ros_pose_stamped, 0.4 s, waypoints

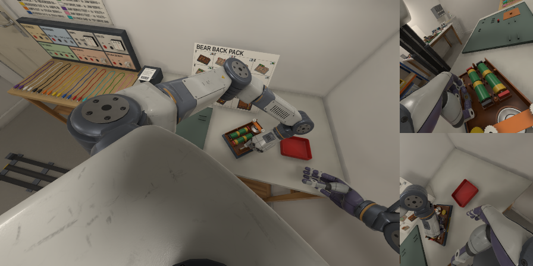R 443 -135 146, -18 89 -41, 79 -11 -60, 96, tips 15 -12 123, 21 106 124, 4 106 125, -13 107 122, -28 104 102. L 469 80 26, 1 17 -99, 96 -29 -4, 9, tips 18 -30 107, 18 -63 108, 6 -45 62, -11 -43 56, -22 -42 51. Base. Head 47 60. Camera 95 49 630, 33 36 -87, 74 -68 0
right_pose: {position: {x: 0.4430, y: -0.1351, z: 0.1458}, orientation: {x: -0.726, y: -0.422, z: -0.173, w: 0.515}}
right_gripper: {position: 0.0960}
right_thumb: {thumb_x: 0.0150, thumb_y: -0.0121, thumb_z: 0.1231}
right_index: {index_x: 0.0211, index_y: 0.1057, index_z: 0.1242}
right_middle: {middle_x: 0.0040, middle_y: 0.1064, middle_z: 0.1253}
right_ring: {ring_x: -0.0125, ring_y: 0.1067, ring_z: 0.1216}
right_little: {little_x: -0.0281, little_y: 0.1044, little_z: 0.1022}
left_pose: {position: {x: 0.4693, y: 0.0797, z: 0.0262}, orientation: {x: -0.802, y: -0.591, z: -0.055, w: 0.067}}
left_gripper: {position: 0.0086}
left_thumb: {thumb_x: 0.0177, thumb_y: -0.0301, thumb_z: 0.1067}
left_index: {index_x: 0.0184, index_y: -0.0626, index_z: 0.1082}
left_middle: {middle_x: 0.0061, middle_y: -0.0449, middle_z: 0.0623}
left_ring: {ring_x: -0.0106, ring_y: -0.0434, ring_z: 0.0557}
left_little: {little_x: -0.0222, little_y: -0.0422, little_z: 0.0508}
base: {forward: 0.0000, left: 0.0000, turn_left: 0.000}
head: {pan: 0.826, tilt: 1.055}

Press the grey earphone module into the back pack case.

right_pose: {position: {x: 0.4431, y: -0.1351, z: 0.1457}, orientation: {x: -0.726, y: -0.422, z: -0.173, w: 0.515}}
right_thumb: {thumb_x: 0.0149, thumb_y: -0.0120, thumb_z: 0.1231}
right_index: {index_x: 0.0211, index_y: 0.1056, index_z: 0.1243}
right_ring: {ring_x: -0.0126, ring_y: 0.1067, ring_z: 0.1216}
right_little: {little_x: -0.0281, little_y: 0.1043, little_z: 0.1022}
left_pose: {position: {x: 0.4692, y: 0.0796, z: 0.0221}, orientation: {x: -0.802, y: -0.591, z: -0.055, w: 0.067}}
left_gripper: {position: 0.0000}
left_thumb: {thumb_x: 0.0187, thumb_y: -0.0391, thumb_z: 0.1016}
left_index: {index_x: 0.0194, index_y: -0.0526, index_z: 0.1032}
left_middle: {middle_x: 0.0061, middle_y: -0.0449, middle_z: 0.0622}
left_ring: {ring_x: -0.0108, ring_y: -0.0437, ring_z: 0.0554}
left_little: {little_x: -0.0218, little_y: -0.0422, little_z: 0.0509}
